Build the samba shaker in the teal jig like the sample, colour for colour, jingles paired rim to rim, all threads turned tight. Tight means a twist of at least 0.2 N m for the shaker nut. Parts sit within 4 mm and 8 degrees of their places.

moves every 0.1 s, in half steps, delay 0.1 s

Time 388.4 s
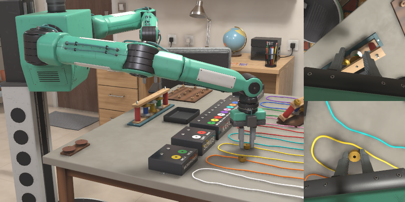C516 R580641593500600500599500513026e497562576 L498612723500600500594500533041e496549814

L501498544501464502500
L505500544501462502500
L508500544500462500500
L509498546500464500500
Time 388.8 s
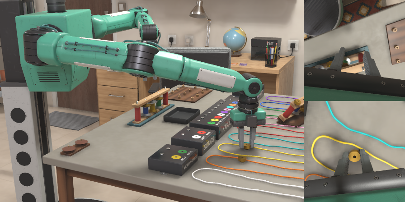C516 R580641594500600500599500513026e497562576 L498612732500600500583500556041e489550821

L508498547500464500500
L505498546501462502500
L503498548501462502500
L502498546502464499500
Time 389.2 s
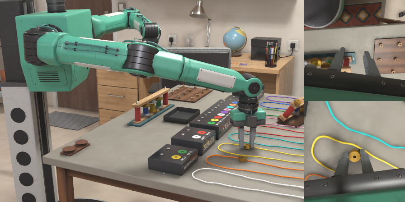C516 R580641594500600500599500513026e497563576 L499610744500600499561501579041e475551831

L501498547502464499500
L498498547500464500500
L496500548500462500500
L495500546501462502500
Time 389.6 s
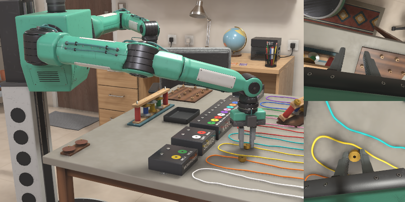C516 R580641594500600500599500513026e497563576 L498610753501600499541500591041e465553836

L492498546501464502500
L491498544500464500500
L490498543500462500500
L490498543501462502500
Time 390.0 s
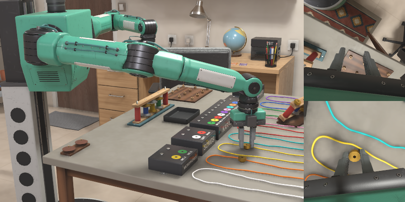C516 R580641594500600500599500513026e497563576 L496609764500600499513501599041e452554840

L491498542501464502500
L495498544500464500500
L497498545500464500500e410516507
L499498546500462500500e414522505
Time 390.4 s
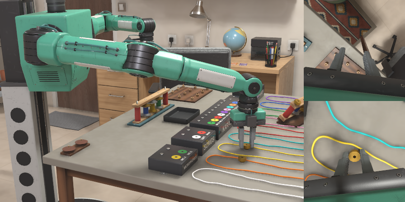C516 R580641594500600500599500513026e497563576 L494608775500600499482501598041e437556843

L501498544500462500500
L500498543501466502500
L499500538501470502500
L500500520502482499500
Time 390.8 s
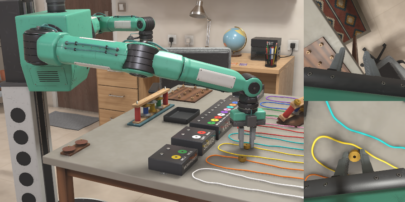C516 R580641594500600500599500513026e497563576 L494607784500600499459500591041e429558844

L502500506502494499500
hold
L503502498
hold
hold
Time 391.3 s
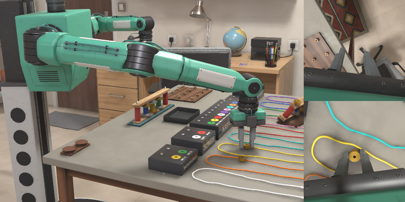C516 R580641594500600500599500513026e497563576 L493607786500600500454500589041e427559844

L502502496
L504502495
hold
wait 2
R506470498
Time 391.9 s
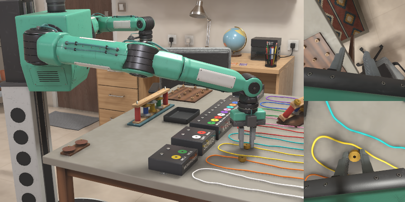C516 R580641594500600500599500513026e497563576 L493607785500600500454500589041e427559844

R504436505
R490424530
R475438556
R463460578
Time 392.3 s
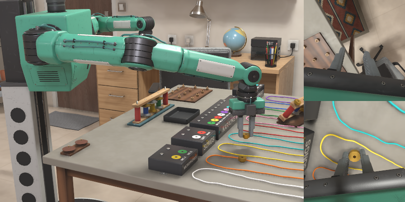C516 R579630597500600500599500513026e496555573 L493607785500600500454500589041e427559844

R457480590e478440471
R455490594
R455490594
R454490595
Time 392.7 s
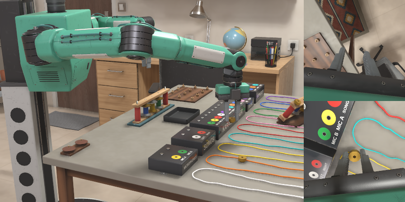C516 R569623615500600499599500513026e494547571 L493607785500600500454500589041e427559844

R454490595
R455490594
R455490594e503460518
R454490595e505454526
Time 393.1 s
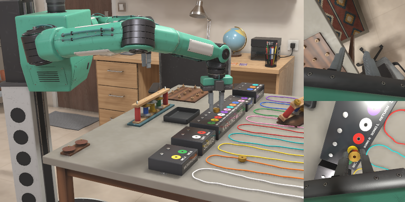C516 R558620636500600500599500513026e496543575 L493607785500600500454500589041e427559844

R454490595e506458531
R454488595
R454488595
R455490594
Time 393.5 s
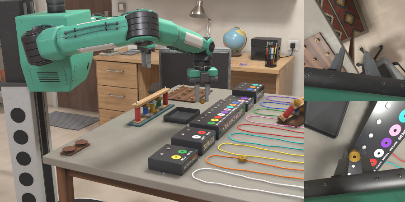C516 R547617658500600500599500513026e499538584 L493607785500600500454500589041e427559844

R454490595
R454488595
R454488595
R453488593
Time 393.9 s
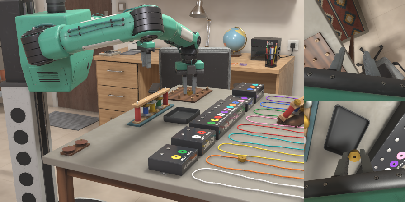C516 R536614678500600500599500513026e503536597 L493607785500600500454500589041e427559844

R451488595e503464573
R452488596e501464577
R454488595e499470581
R454490595e494472582
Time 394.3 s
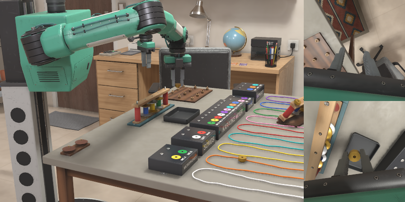C516 R524611702500600499599500513026e505532617 L493607785500600500454500589041e427558844

R456494591
R463502573
R476510551
R489510526
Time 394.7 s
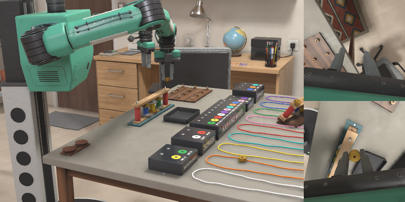C516 R515610719500600499599500513026e504532629 L493607785500600500454500589041e427559844

hold
hold
R502502499
R503504500500498500500
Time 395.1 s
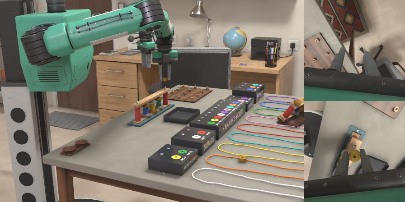C516 R514611722500600500599500513026e504533632 L493607785500600500454500589041e428559844

R504516502
R504526502
R504526502
R503520500
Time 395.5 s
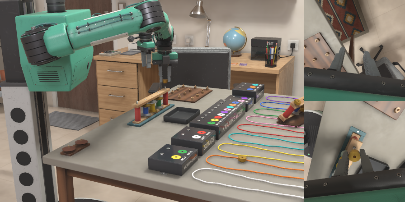C516 R514613722500600500599500514026e505534633 L493607785500600500454500589041e427559844

R502518499
R502518499
R503516500
R503514500
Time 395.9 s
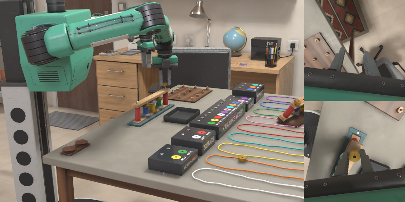C516 R514617723500600500599500514026e505536633 L493607785500600500454500589041e427559844

R502510499
R503508498500500500511
hold
hold
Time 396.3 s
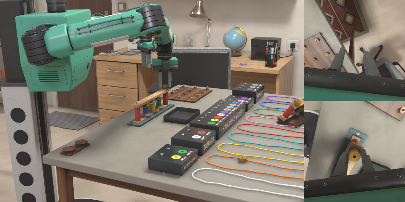C516 R514619723500600500599500514037e505538634 L493607785500600500454500589041e427559844

hold
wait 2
R510486480500496500510 L513502468500500500504
R517472457501492502500 L523504438
R530480427501488502500 L532506416
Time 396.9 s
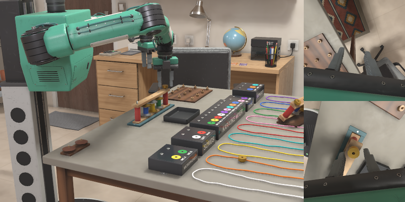C516 R514617720500600499599500516047e505537632 L495607781501600500454501589045e430558844

R539500405500484500500 L536508408
R542510396500482500500 L536506405
R540512397500482500500 L535506406
R540512397500480500500e487480412 L535508406
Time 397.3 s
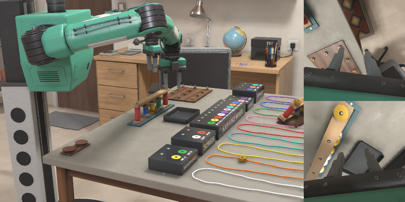C516 R522616700500600500596500527047e505536615 L502608761500600500454500589045e454554840

R542512396498480501500 L535508406e587480462
R542510396498482501500 L533508405e588478451
R541510394500482500500 L533506405e585484446
R541510394500482500500 L535508406e580486440
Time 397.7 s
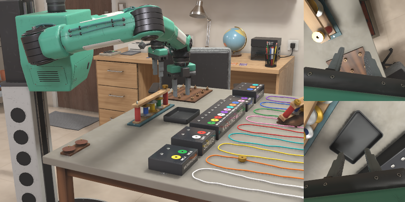C516 R530618677500600500591500541047e503536596 L508610741500600500454500589045e479550828

R542512396500482500500 L533508410e571486441
R542512396500480500500 L527506427
R542510396500480500500 L520504447
R539512396498482501500 L511504472
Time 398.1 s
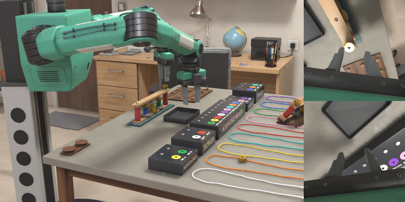C516 R539620654500600500584500554047e497538579 L514611723500600500454500589045e497548814

R539512396498482501500 L504502489
R542512396500482500500
R542512396500482500500e461492442
R543512395500480500500
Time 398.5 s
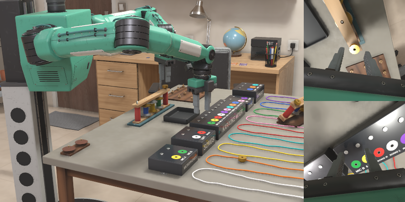C516 R547622631500600500576500565047e491542567 L515611721500600500454500589045e500548811

R543512395500480500500
R542512396500482500500
R542510396500482500500
R542510396498480501500
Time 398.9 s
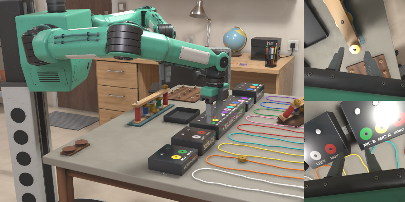C516 R555623609500600501566500575047e486545559 L515611721500600500454500589045e500549811

R542514396497480500500e469494466
R543514395499482498500e472492469
R543514395500482500500
R541522399500482500500
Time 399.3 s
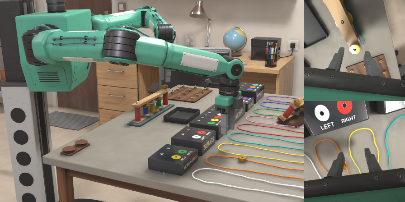C516 R564625586500600501554500584047e483548555 L515611721500600500454500589045e500549811

R541532404497484500500
R532540426497490500500
R522542453
R513528478
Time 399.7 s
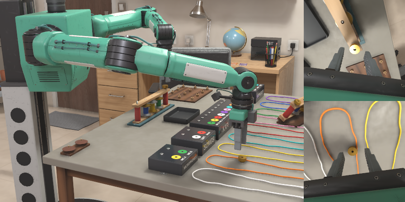C516 R570632568500600500546500589047e485555557 L515611721500600500454500589045e500549811

R510512493
hold
hold
hold
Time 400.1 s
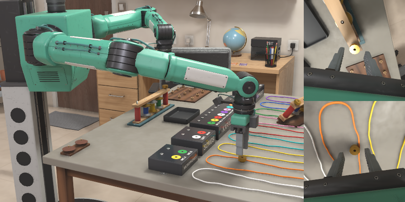C516 R571634567500600500546500589047e486558558 L515611721500600500454500589045e500549811

hold
L503504500
L504504502
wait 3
R508518497 L503518500
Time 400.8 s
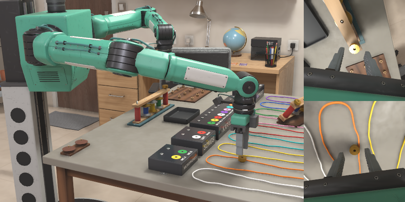C516 R571634567500600500546500589047e486557558 L515611721500600500454500589045e499549811

R508532497 L503530500
R509536498 L504534499
R509530498 L503530498
R506522498 L502522499
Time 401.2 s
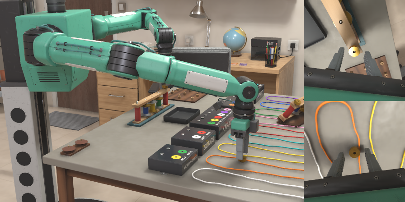C516 R571639567500600500546500589047e486560559 L515615721500600500454500589045e500551811

R506514498 L502512499
L503506500
hold
hold
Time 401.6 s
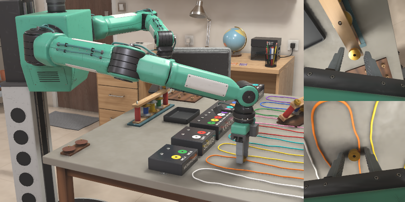C516 R571641567500600500546500589047e487562559 L515618721500600500454500589045e500552811

R506504498500500500466 L503502500500500500467
hold
R506506495 L502504499
hold
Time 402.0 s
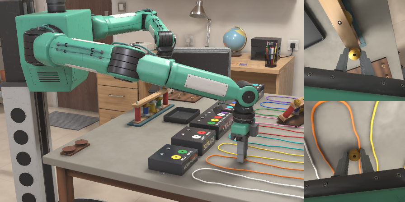C516 R571641567500600500546500589026e487562559 L515618722501600500454500589025e500552811

R506506498
L503506498
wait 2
L502508499
R506500498
R504472499
R502440503
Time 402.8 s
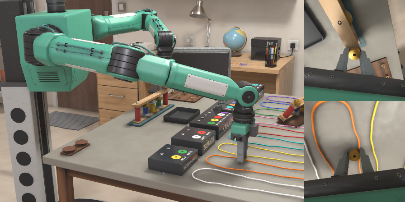C516 R571641567500600500546500589026e487562559 L515618722501600500454500589025e500552811

R485426524501496502500
R462436546501494502500e448428441
R445460564501494502500e444434442
R435480574501492502500
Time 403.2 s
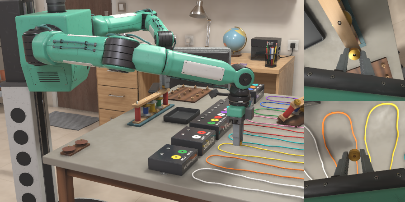C516 R567627572500600500544500590026e482552554 L515618721501600500455500589025e500552811

R432490579501492502500
R433490581501492502500
R433490581501492502500
R433490581501492502500
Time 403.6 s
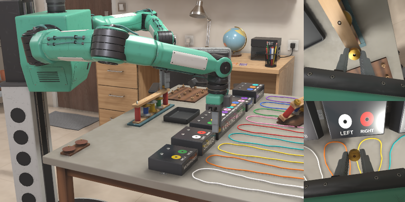C516 R551623589500600500538500592026e476546548 L515618721501600500455500589025e500552811

R433490581501492502500
R433490581501492502500e476466485
R433490581501492502500 Le492488506
R432490579501492502500
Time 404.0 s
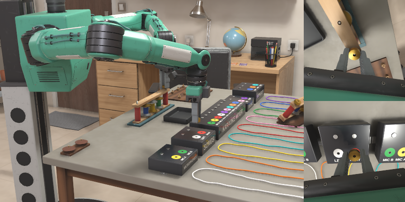C516 R536620606500600500533500595026e473542546 L515618721501600500455500589025e500552811

R432490579501492502500
R432490579501492502500
R433490581500492500500
R433490581500490500500
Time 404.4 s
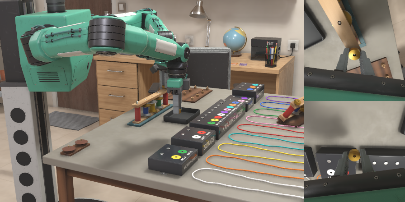C516 R520617624500600500527500596026e475539548 L515618721501600500455500589025e500551811

R432490579501490502500e519470528
R432488579501492502500e524466539
R433488581501492502500e529468546
R433490581501492502500e534470555
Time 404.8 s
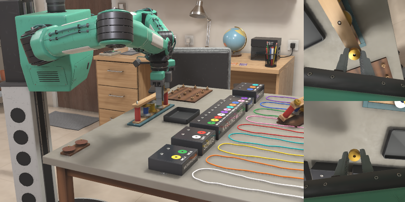C516 R505614641500600500520500598026e481535555 L515618721501600500455500589025e500551810

R433490578501492502500
R435490574501492502500
R447490563501494502500
R462494546500496500500
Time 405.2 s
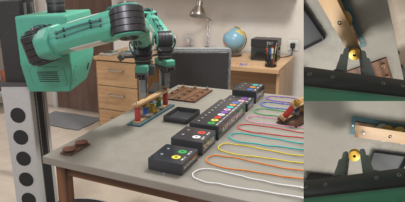C516 R489611658500600500514500599026e489531568 L515618721501600500455500589025e500551810

R481498524
hold
hold
hold
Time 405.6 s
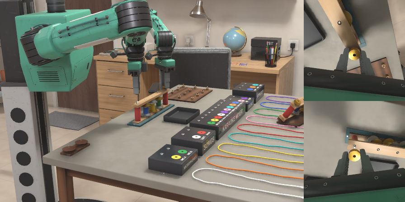C516 R484610664500600500513500599026e493530574 L515618722501600500455501589025e500551810

hold
hold
R503518500
R501530502
R501530502
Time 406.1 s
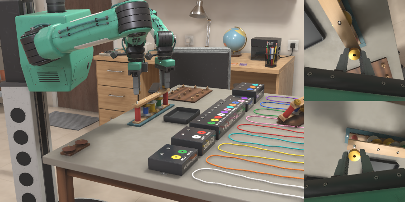C516 R484611664500600500513500599026e493531575 L515618722501600500455501589025e500551810

R503524500e505494514
R503520500e504490512
R502516499
R503516498
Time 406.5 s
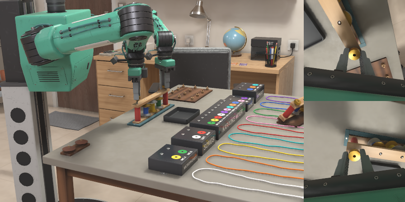C516 R484616665500600500513500599026e494533576 L515618721501600500455501589025e500551810

R504514499
R504512499
R504512499
hold
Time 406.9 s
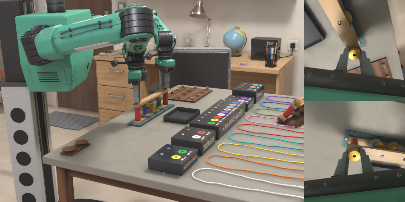C516 R484619665500600500513500599026e495535576 L515618721501600500455501589025e500551810

R504508499
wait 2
R504508499500538500500 L503506498501542502500
R504508499500578500500e502488506 L503506498501586502500
R504508499501592502500e500484507 L504506499500604500500
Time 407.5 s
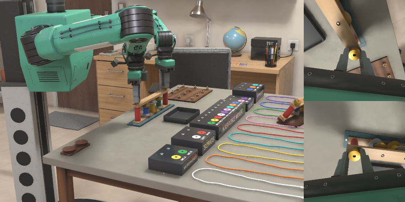C516 R484619665500600500523500597026e495535576 L515618721500600500466500594024e500552810

R504508499501594502500 L504506499500608500500
R504508499500594500500 L504506499500608500500e490490507
R504508499500594500500 L504506499501606502500
R504508499500594500500 L503506498500606500500
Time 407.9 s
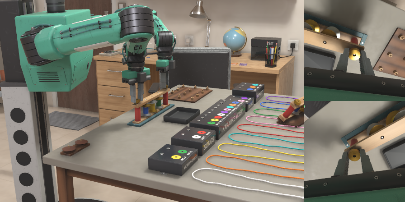C516 R484619665500600500580500560026e495535576 L515618721500600500542500591024e500551810

R504508499500594500500e503484510 L503506498500608500500e490490510
R504508499500596500500e502484513 L503506500500608500500
R504508499500596500500e502486509 L504506499500606500500
R504508499500594500500e502488509 L504506499500606500500
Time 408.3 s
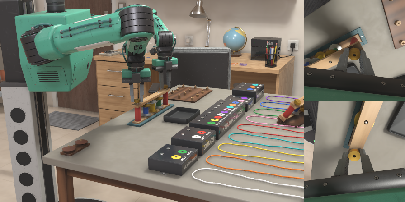C516 R484619665500600500599500485026e495534576 L515618721500600499597500523024e500551810

R504508499500594500500e502486509 L504506499500606500500
R504508499500594500500e502486509 L504506499500606500500
R503508498500594500500e500486507 L504506499500606500500
R503508498500594500500e500484507 L504506499500606500500
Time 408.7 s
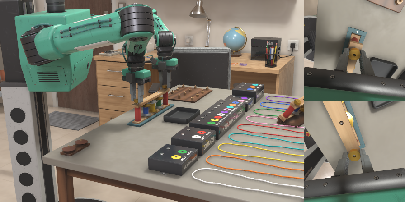C516 R484619665500600500566500425026e495534577 L515618721500600499585500447024e500550810

R503508498500594500500e502488509 L504506499500606500500
R503508498500594500500e502488509 L504506499502606499500
R503508498500596500500e502488509 L504506499500606500500
R503508498501596502500e499486508 L503506500500608500500
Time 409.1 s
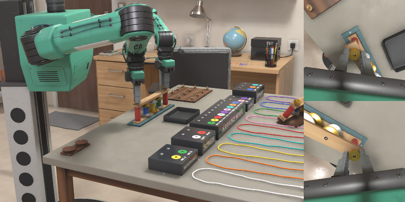C516 R484619665500600500502500400026e495534577 L515618721500600500521500402024e500550810

R503508498501594502500 L502506499500606500500
R503508498500594500500 L503506498500606500500e490492513
R503508498500594500500 L503506498500606500500
R503508498500594500500 L503506498500606500500
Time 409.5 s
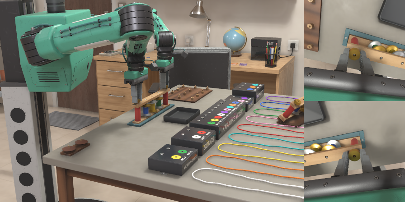C516 R484619664500600500444500417026e495533577 L515618721500600500454500411024e500550810

R503508498500588500500e501486512 L504506499500600500500e488490511
R502508499500556500500 L504506499500562500500
L503506498500522500500
R504508499501504502500
